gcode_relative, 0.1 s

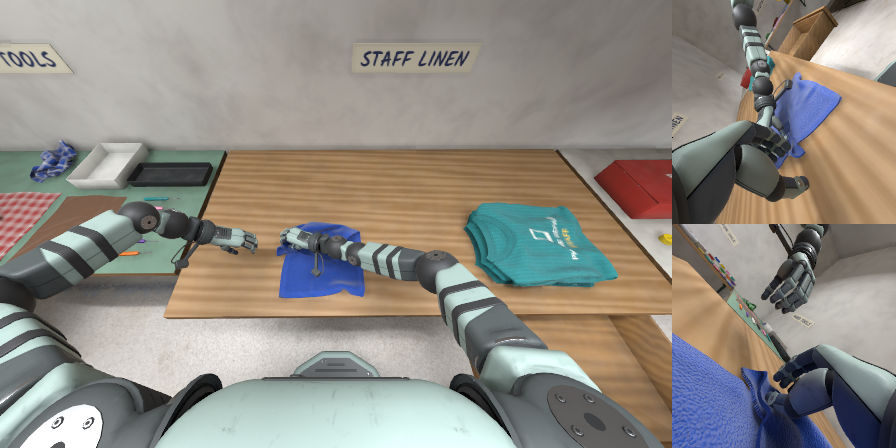R 521 170 830, 23 55 -81, 31 74 59, 15, tips 12 25 104, 17 52 105, 4 53 105, -11 52 102. L 454 279 904, 11 -7 -99, -12 99 -9, 39, tips 13 -14 105, 17 -65 106, 3 -65 105, -11 -66 102. Base. Head 0 55. Camera 127 3 1517, 57 0 -82, 0 -100 0

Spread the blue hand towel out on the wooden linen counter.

T1 G91 G1 X-2.1 Y-4.5 Z6.3 A-1.3 B0.7 C-1.2 S26.3
T1 M100 (thumb) 0.4 -1.4 -0.2
T1 M100 (middle) 0.2 1.7 -0.2
T1 M100 (ring) 0.0 1.2 0.0
T2 G91 G1 X-3.1 Y-2.4 Z-0.1 A0.0 B0.3 C2.2 S41.6
T2 M100 (ring) 0.0 -0.9 0.0
